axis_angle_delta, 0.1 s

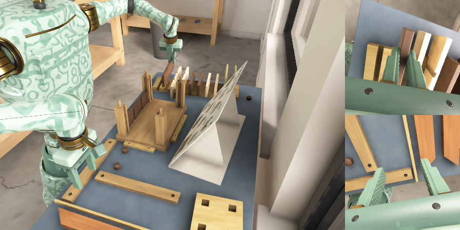R 421 -362 155, 0 -1 -100, -1 -100 1, 56. L 396 474 119, -2 21 -98, 100 9 0, 11. Base. Camera 774 -705 682, -24 76 -60, 95 30 0

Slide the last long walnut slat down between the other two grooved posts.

right position: 0.0 0.0 0.0
left position: 0.3 -0.9 0.9; rotation: -0.95 -0.25 -0.18 0.1; gripper: 0.0
